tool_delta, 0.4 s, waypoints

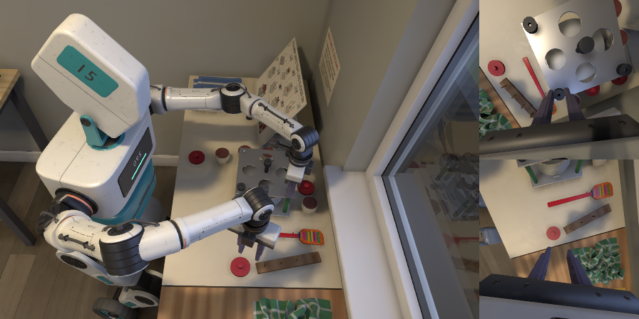R 76 980 445, 0 100 0, 91 0 -42, 40. L 217 1018 684, 0 100 0, 30 0 96, 28. Base. Camera 1172, 4 78 62, 100 -5 0

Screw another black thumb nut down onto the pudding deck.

L500500500500500440515 B500500500
